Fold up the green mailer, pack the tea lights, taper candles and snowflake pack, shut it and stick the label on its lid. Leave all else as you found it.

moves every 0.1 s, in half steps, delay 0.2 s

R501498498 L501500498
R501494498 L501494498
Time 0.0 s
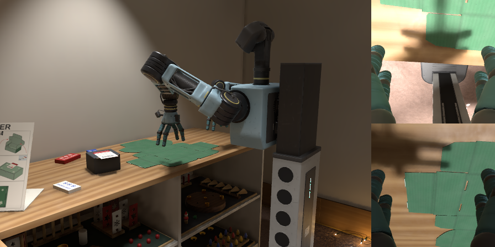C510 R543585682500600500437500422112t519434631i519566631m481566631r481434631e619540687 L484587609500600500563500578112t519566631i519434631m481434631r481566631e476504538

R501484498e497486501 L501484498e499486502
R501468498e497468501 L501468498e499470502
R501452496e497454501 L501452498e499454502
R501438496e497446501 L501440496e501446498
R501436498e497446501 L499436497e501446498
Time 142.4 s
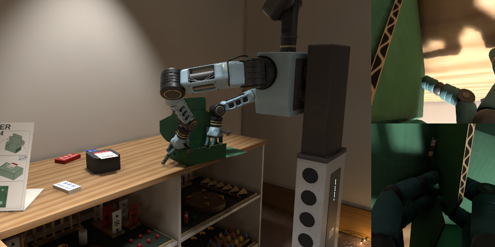C510 R536613655492599491437488423000t518501627i519515630m481507627r481490627e610532676 L487611624471587540419501441112t518575626i519405612m481471633r481491618e489519541

hold
hold
L494522494
L494524494
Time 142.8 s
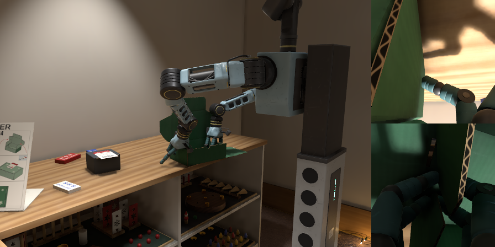C510 R536613655492599491437488423000t518501627i519515630m481507627r481490627e610532676 L487611624471587540419501441112t518585620i519405612m481471633r481491618e489519541

L493526493
L493530493504504505500
L491532492506504506500
L491534492
L489536491
L487528494
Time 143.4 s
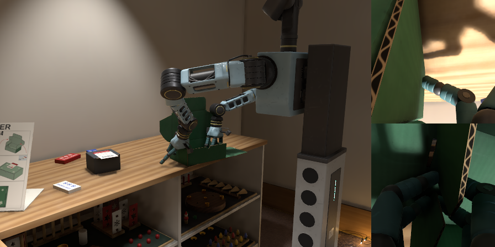C510 R536613655492599491437488423000t518501627i519515630m481507627r481490627e610532676 L487611624471587540419501441112t518585620i519405612m481471634r481492619e489519541

L488522492507504504500
hold
L488522492
hold
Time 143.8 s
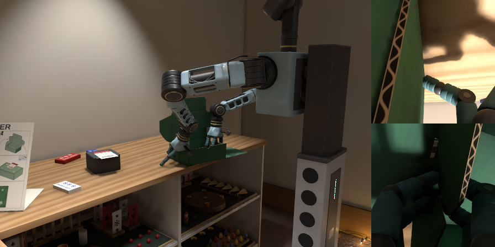C510 R536613655492599491437488423000t518501627i519515630m481508627r481491627e610532676 L487614624469586540420499440112t518585620i519405612m481471634r481493619e489521541

hold
hold
hold
L487524494
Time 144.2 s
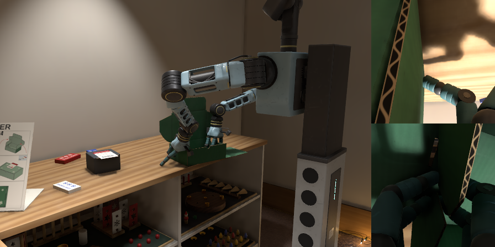C510 R536613655492599491437488423000t518501627i519515630m481508627r481491627e610532676 L487614624469586540420499440112t518585620i519405612m481471634r481493619e489521541

L487526494509506504500
L488530497511506505500
L488532497513504506500
L488532497512504508500
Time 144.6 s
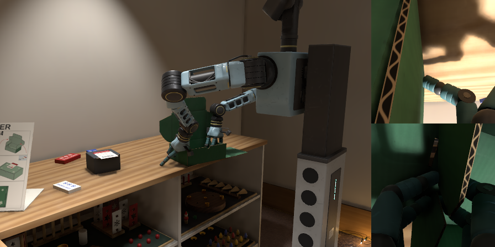C510 R536613655492599491437488423000t518501627i519515630m481508627r481491627e610532676 L487614624469586541420499440112t518585620i519405612m481471634r481493619e489521541

L488530497
L488530497510506507500
hold
hold
L486530496
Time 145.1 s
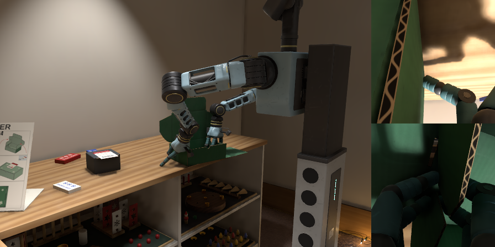C510 R536613655492599491437488423000t518501627i519515630m481508627r481491627e610532676 L487614624468585542420500440112t518586620i519404612m481472634r481493619e489522541

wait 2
Rt500503498i500495498m500496498r500503499 L486526496i500501501m500504500r500497499
Rt501500500i500499500m500499500r500499500 L486520496i500500501m500501500r500501500
Rt500498500i500502500m500502500r500498500 L488512497m500498500r500502500
Rt500496500i500504500m500504500r500496500 L488504497m500496499r500504500
Rt500482502i500511500m500512501r500487502 L488496497t500495504i500507506m500485498r500520506
Rt500471504i500524501m500527503r500471504 L491490496t500488507i500519514m500471497r500547510
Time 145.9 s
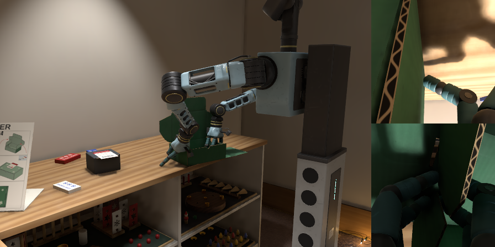C510 R536614655492599491437488423001t518499627i519517630m481509627r481489627e610532676 L487614624468585542420499441112t518586620i519405613m481470634r481495620e489522541

Rt500472504i500523500m500522503r500465504 L495482497t500486509i500529518m500468498r500555511
Rt501472503i500510500m500512502r500464502 L498476496t500486507i500532516m500476498r500548506
Rt501476501i500498500r500468500 L498476496502502501500t500489505i500533513
Rt501480501m500501501r500472500 L496478495498502499500t500495502i500533512r500519498
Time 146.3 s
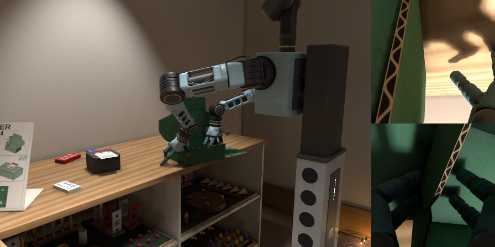C510 R535613655492599491437488423044t518477629i519537631m481531630r481472629e610532676 L486612624467583545419500441112t518574628i519417622m481442632r481540632e489522539

Rt500485500r500478499 L495482497492502494500i500533511
Rt500499501r500501501 L497486498482502491500i500533510
Rt500505501r500509501 L507492504474502485500i500505501
R506514506r500514501 L512498510466500482500i500487497e509468559
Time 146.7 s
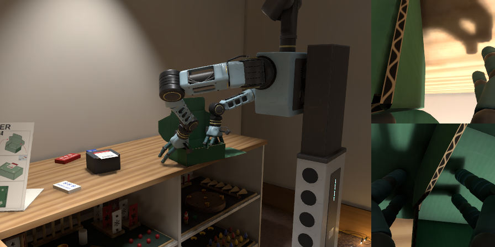C510 R535612655493599492438490423057t519461630i519534631m481533631r481454630e609531676 L486609623467583544419499441108t518566631i519442633m481434631r481563632e489520538

R503512502t500502501i500498500m500498499r500504501 L514500512460498481500i500482496r500501500
R501510498t500509500i500486498m500486497r500515500 L514502512458498480500i500486496
R499506497t500516497i500474493m500474493r500527496 L513504509458498480500
R501500496t500522495i500470490m500471490r500535493 L514504507459498478500
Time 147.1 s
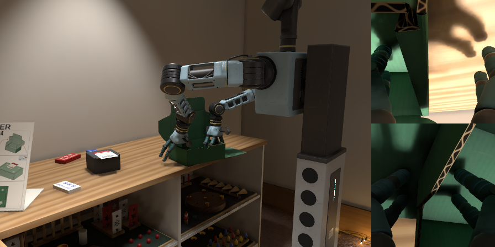C510 R536612656494600493437491423051t519465630i519532631m481532631r481458630e609531676 L487608624477594525419496441111t518566631i519439633m481434631r481566631e489515546

R501482496t500512497i500486495m500487496r500526495 L514502507464498481500
R504458498t500488503i500521505m500521505r500489503 L514500504472498484500
R507434497r500480505 L512500500481500490500
R511420498i500522505m500522505r500481504 L507500500
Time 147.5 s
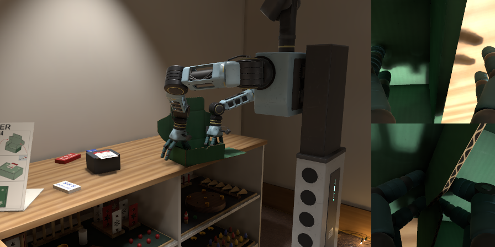C510 R536611655493599492437489423007t519483627i519507624m481508624r481487626e610531676 L489609626489599502419492442112t518566631i519434631m481434631r481566631e493516557

R519416496501504506500r500492501 L506500499495500497500
R531422497505510511500 L501502498
R550438497508516520500m500501500
R569458497513524528500e598474522 L501500498
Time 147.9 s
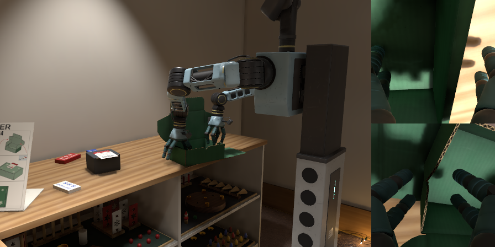C510 R538598655491599492437488424048t519468631i519532631m481532631r481468631e614526679 L491609626493600495419492442112t518566631i519434631m481434631r481566631e496518561

R589480496516530537500
R600496494519536544500
R602512491520536549500
R595522491521536552500
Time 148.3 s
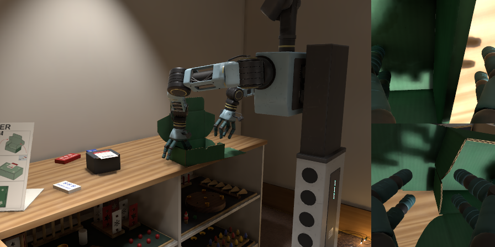C510 R550591656472596504428482433049t519468631i519533631m481533631r481467631e631521683 L491609626493600495419492442112t518566631i519434631m481434631r481566631e496518561

R584536488520534554500
R575550492519534555500 L499502497
R566562491520532556500 L499504497
R562572490522530558500 L499508497
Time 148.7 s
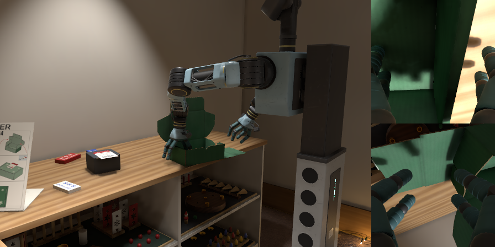C510 R566595655447581523423465446049t519468631i519533631m481533631r481467631e655524680 L491609626493600495419492442112t518566631i519434631m481434631r481566631e496518561

R558578488522528558500 L501514498
R554582488522526558500 L501518498
R547582490520524554500e473590465 L501520498
R539580492517520547500e462590463 L499520497
